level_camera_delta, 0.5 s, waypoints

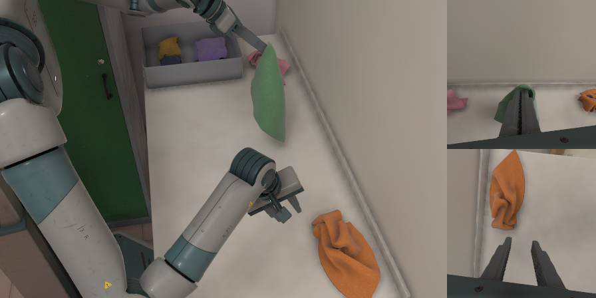R 141 860 593, 36 90 25, -88 42 -21, 40. L 101 686 1024, 74 67 2, 20 -19 -96, 3. Base. Camera 1029, -1 73 68, 100 1 0

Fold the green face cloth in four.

R499499501500500500500 L498499503500500500497 B500500500
